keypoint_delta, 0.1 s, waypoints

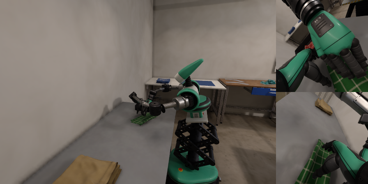R 93 608 1271, -1 100 -2, -68 -2 -73, 94, tips 15 -8 124, 21 102 126, 4 101 125, -13 102 121, -28 99 105. L 21 609 1341, -1 100 0, -66 0 -75, 94, tips 14 8 124, 21 -101 125, 4 -101 125, -13 -102 121, -28 -101 104. Base. Camera 681, 0 29 96, 100 1 0

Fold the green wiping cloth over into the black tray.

R500530499500500503502502501t500500500i500500500m500500500r500500501l500501499 L499532500503501506501500495t500500501i500501501m500500500r500500501l500500500 B500500500
